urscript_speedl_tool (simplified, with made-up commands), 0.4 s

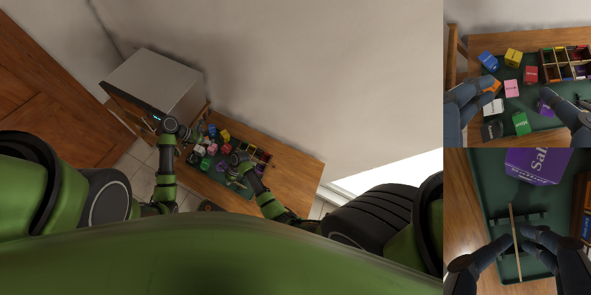R 63 931 213, 5 100 8, 53 -10 84, 10, tips 0 -14 145, 12 13 146, -12 13 146. L -77 722 387, 40 81 44, 74 0 -67, 58, tips 0 38 146, 12 -37 146, -12 -37 146. Base. Head 5 66. Camera 1017, 0 91 41, 100 0 0

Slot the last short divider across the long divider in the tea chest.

right: speedl(in_tool([0.000, -0.001, 0.001, 0.00, -0.01, -0.01]), a=5)
right: rq_move(236)
right: set_thumb([0.000, 0.000, 0.000])
right: set_index([0.000, 0.000, 0.000])
right: set_middle([0.000, 0.000, 0.000])
left: speedl(in_tool([0.000, 0.000, 0.000, 0.00, 0.00, 0.00]), a=5)
left: rq_move(138)
left: set_thumb([0.000, 0.000, 0.000])
left: set_index([0.000, 0.000, 0.000])
left: set_middle([0.000, 0.000, 0.000])
set_base([0.000, 0.000, 0.000])
set_head([0.00, 0.00])
